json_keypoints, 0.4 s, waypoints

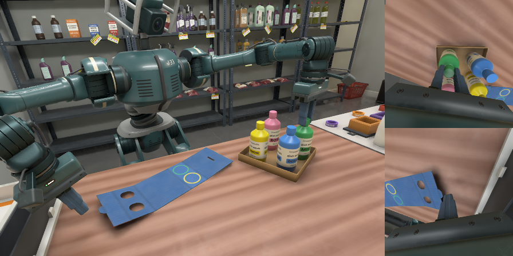R 440 -361 63, -4 30 -95, 10 -95 -30, 0. L 565 283 137, 0 0 -100, 3 -100 0, 23. Base. Camera 871 -322 393, -78 48 -41, 55 84 -6
{"right": {"points": [443.9, -397.2, 177.2, 438.6, -351.5, 65.9, 440.5, -370.5, 59.8]}, "left": {"points": [564.2, 283.4, 256.5, 565.1, 261.2, 136.6, 563.9, 304.5, 136.4]}, "base": [0.0, 0.0, 0.000]}

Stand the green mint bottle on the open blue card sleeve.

{"right": {"points": [444.2, -396.7, 176.8, 438.9, -351.2, 65.4, 440.9, -370.3, 59.3]}, "left": {"points": [559.8, 274.8, 393.0, 560.2, 254.4, 273.1, 559.5, 293.8, 272.9]}, "base": [0.1, 0.1, 0.000]}
